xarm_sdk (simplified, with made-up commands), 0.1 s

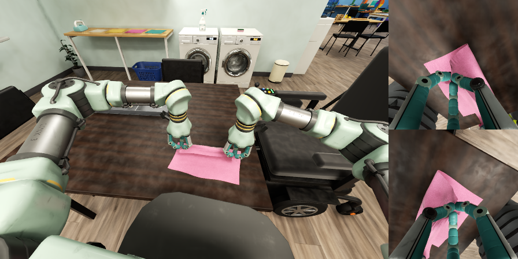R 469 -76 76, 0 0 -100, -100 0 0, 3, tips 0 -3 147, 8 7 147, -12 7 142. L 469 148 77, 0 0 -100, 100 1 0, 4, tips 0 4 146, 10 -8 146, -12 -7 142. Base. Camera 106 17 539, 70 14 -70, 20 -98 0
right.set_servo_cartesian([469.0, -75.8, 76.4, -179.7, 0.1, -89.9])
right.set_gripper_position(15)
right.move_thumb(0.0, -3.5, 146.7)
right.move_index(7.6, 7.1, 146.8)
right.move_middle(-12.3, 6.7, 142.4)
left.set_servo_cartesian([468.5, 147.8, 76.9, 179.8, 0.1, 90.4])
left.set_gripper_position(24)
left.move_thumb(0.0, 3.6, 146.3)
left.move_index(9.9, -8.1, 146.4)
left.move_middle(-12.0, -6.5, 142.3)
base.move(0.0, 0.0, 0.0)

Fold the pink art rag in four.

right.set_servo_cartesian([441.3, -75.3, 50.1, -179.9, 0.1, -89.9])
right.set_gripper_position(19)
right.move_thumb(0.0, 10.6, 138.5)
right.move_index(-10.1, -5.7, 135.2)
right.move_middle(-5.2, 2.6, 138.9)
left.set_servo_cartesian([439.9, 148.1, 50.5, 179.9, 0.2, 90.4])
left.set_gripper_position(4)
left.move_thumb(0.0, -9.8, 138.5)
left.move_index(-7.1, 4.1, 135.4)
left.move_middle(-6.5, -3.6, 139.4)
base.move(0.0, 0.1, 0.0)
